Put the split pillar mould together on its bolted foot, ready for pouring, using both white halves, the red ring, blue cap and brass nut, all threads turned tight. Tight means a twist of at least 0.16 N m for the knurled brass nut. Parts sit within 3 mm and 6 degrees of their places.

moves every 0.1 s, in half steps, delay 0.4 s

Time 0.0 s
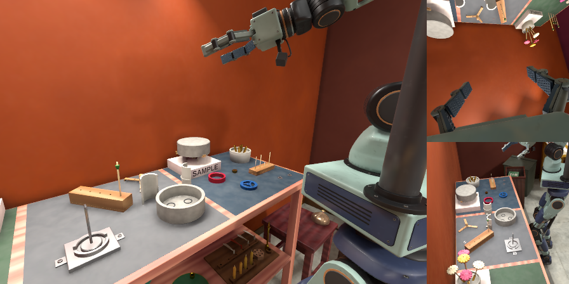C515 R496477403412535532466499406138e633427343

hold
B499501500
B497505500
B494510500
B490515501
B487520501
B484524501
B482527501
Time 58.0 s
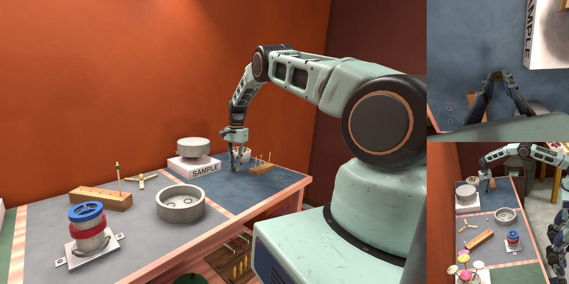C515 R522585475500600500420500560023e535480395

R443482432498470500500
R445482436498468500500
R447482436500466500500
R442482431500464500500
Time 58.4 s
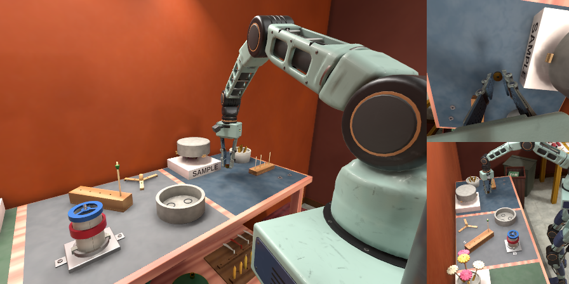C515 R512577462500600500411500545023e530465387

R439480427500464500500e477462460
R434480422498464500500
R434478422498466500500
R436480422498466500500
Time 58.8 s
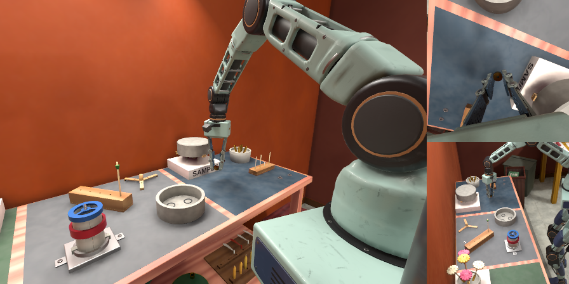C515 R499573447500600500402500522023e526455379

R434480420500464500500
R434478420500464500500
R434478422500466498500
R434480422498466500500
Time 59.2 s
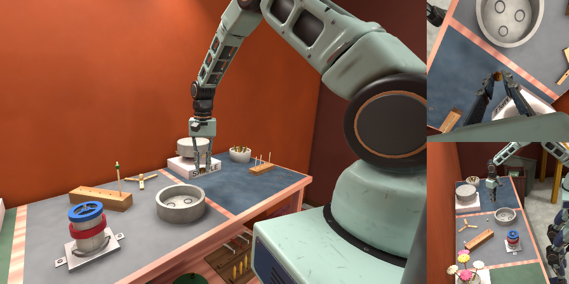C515 R485569431500600500400500495023e522447370

R434480422498464500500e480486463
R436478422500464500500
R434478420500466500500
R436480422498466500500
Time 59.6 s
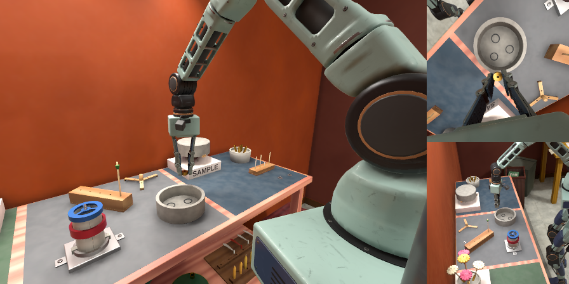C515 R471564413500600500405500468023e518441362

R437480424498464500500
R439480427500462500500
R443480432500464500500
R445482436498466502500
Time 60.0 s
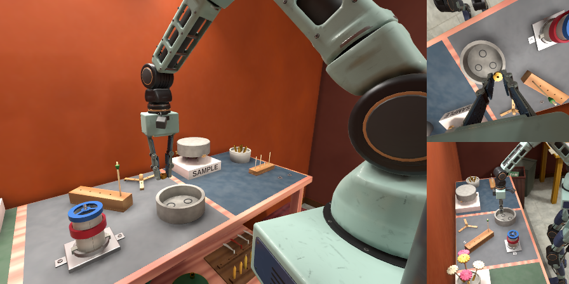C515 R456560396500600500417501444023e514439354

R447484436498470500500
R442482431500472500500e479508490
R439482425500474500500
R445490432500472500500
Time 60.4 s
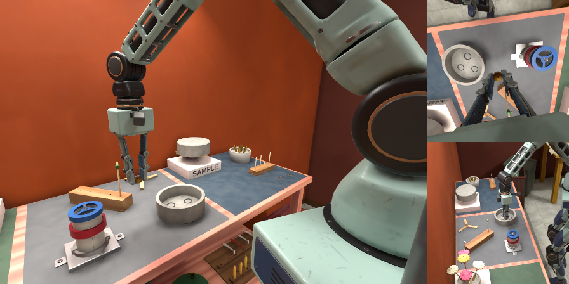C515 R443555380501600500436501423023e510438349

R456500448500472500500
R470516465500484502500
R483526479
R494520493
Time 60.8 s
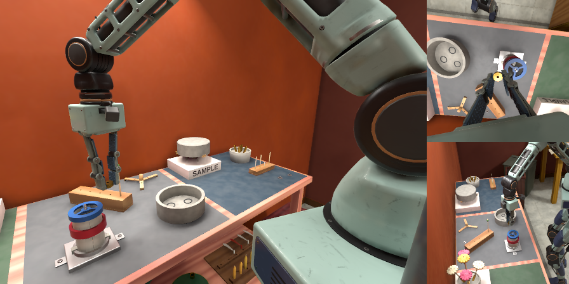C515 R430551365501600500455500411023e505440346

R500506498498500500500
R500500500
hold
hold
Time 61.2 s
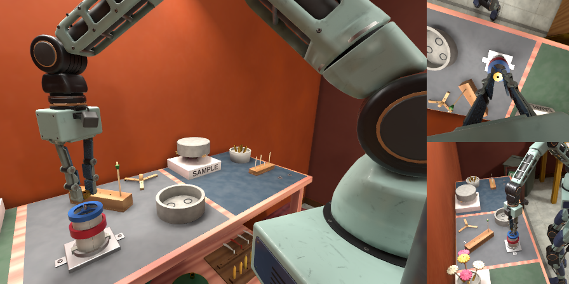C515 R423554356500600501467501406023e500443344

R500504500
R500508502500498498500
R500510500e499510515
R500510500e502510518
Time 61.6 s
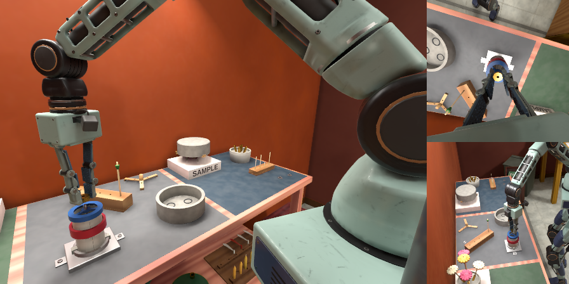C515 R423555356500600500467500406023e499444345

R502512500
R500510500
R500510500
R500508500
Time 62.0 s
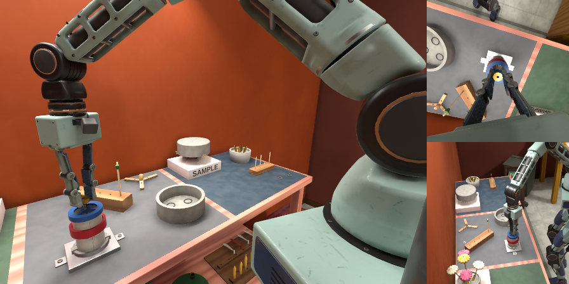C515 R423557356501600500468500405023e499445346

R500506500
R500506500498500500500
hold
hold
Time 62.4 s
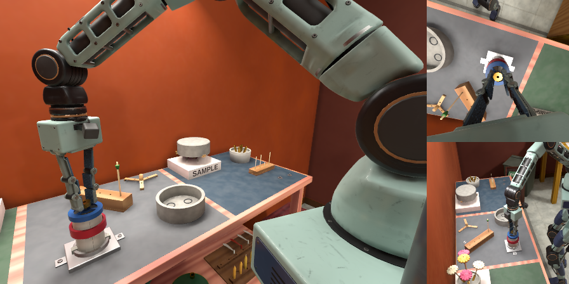C515 R423559356501600500468500405023e498446348

R500504500500546500500
R500502500500590500500
R500502500500606500500
R500502500500608498500
R500502500500606498500
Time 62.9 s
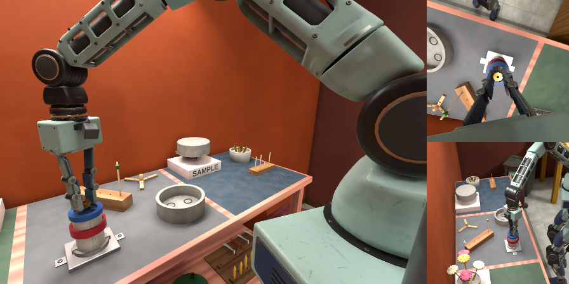C515 R423559356501600500464500407023e498447348

R500502500500606498500e489494468
R500502500500606498500
R500502500500606498500
R500502500500606498500
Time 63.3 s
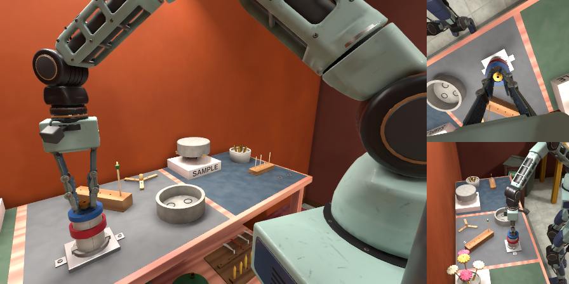C515 R423559356501600499408500461023e497445342

R502502500500608498500
R502502500499608496500
R502502500499604496500e485506466
R502502500499604496500
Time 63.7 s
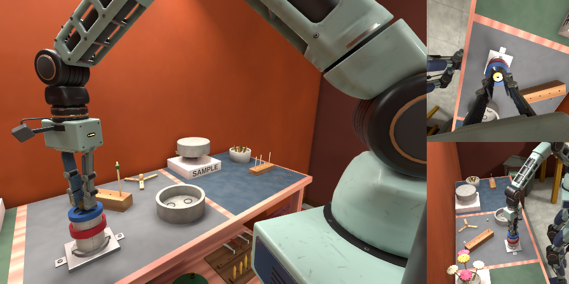C515 R423559356500600499408500539023e495444336

R502502500497606497500
R502502500497606497500
R502500500498606498500
R502500500498606498500
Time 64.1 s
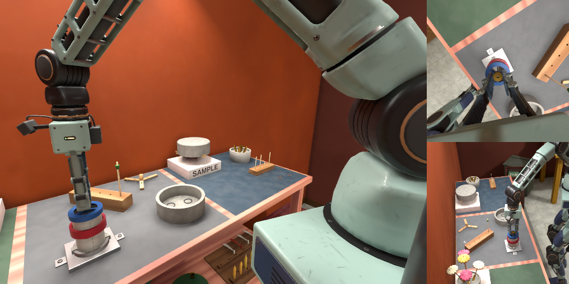C515 R423559356500600500465500594023e493443329

R502500500498604498500e486510470
R502500500498606498500
R502500500498608498500
R502500500498606498500
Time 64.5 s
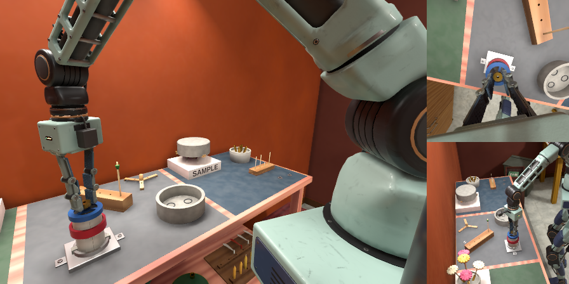C515 R423559356500600500544500590023e491444323

R502500500498606498500
R502500498500606500500
R502500498500606498500e487516466
R500500498500606498500
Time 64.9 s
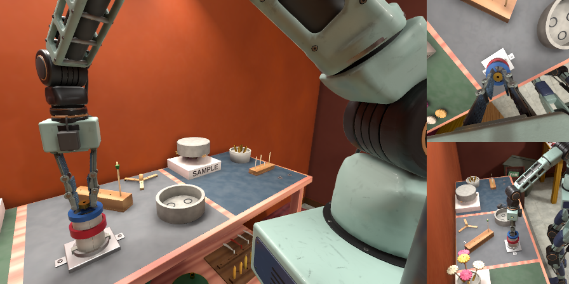C515 R423559356501600500595499531023e488446316

R500500498500604498500
R500500498500606498500
R500500498500606498500
R500500500498604498500e484524473
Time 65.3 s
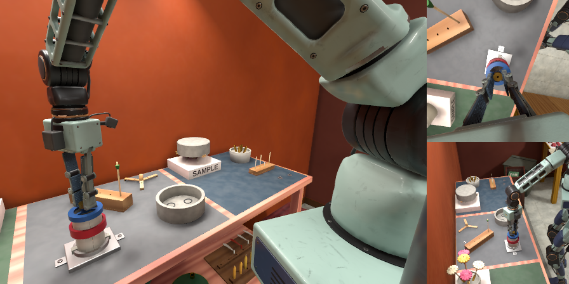C515 R423559356500600499588499452023e486449310

R500500500498606498500
R500500500498606498500
R500500500498598498500
R500500500498562498500
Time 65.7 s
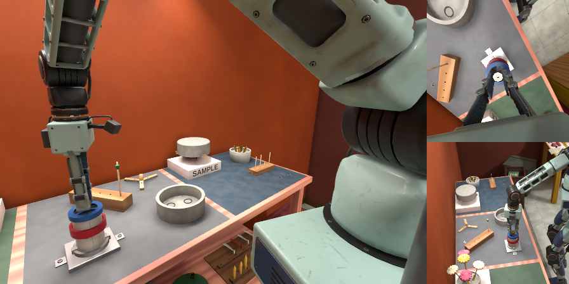C515 R423559356500600500527500404023e483452304

hold
hold
hold
R500500500498496500510
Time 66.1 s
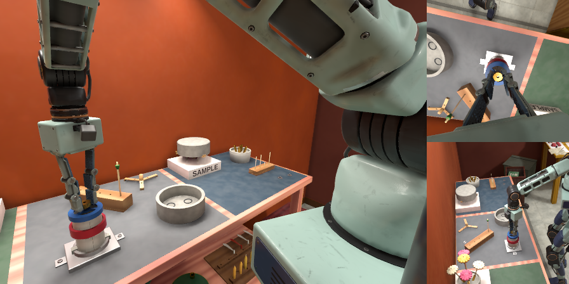C515 R423559356500600500455500411023e481457298

R500500500498486500508
R500500500498450500500
R500500500500412500500
R500500500500394500500e509484523
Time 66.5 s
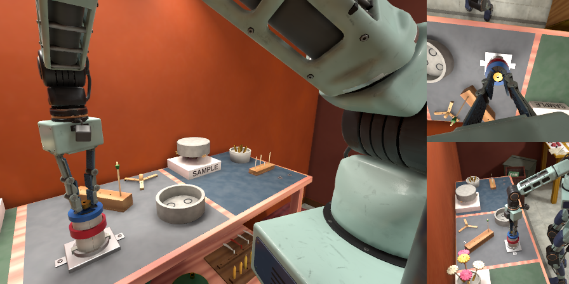C515 R423559356500600500452500412023e480457298

R500500500500392500500
R500500500500390500500
R500498500500390502500
R500500500500392502500
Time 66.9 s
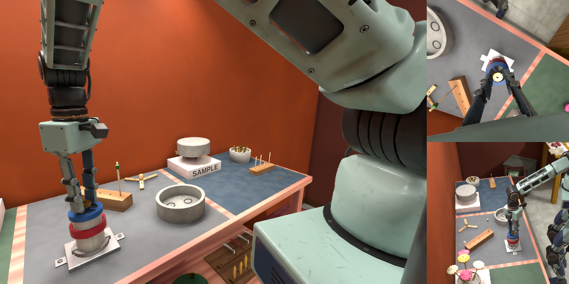C515 R423559356501600499496500400031e482455301

R500500500500392502500
R500500500500394500500e509488525
R500500500500392500500
R500500500500392500500
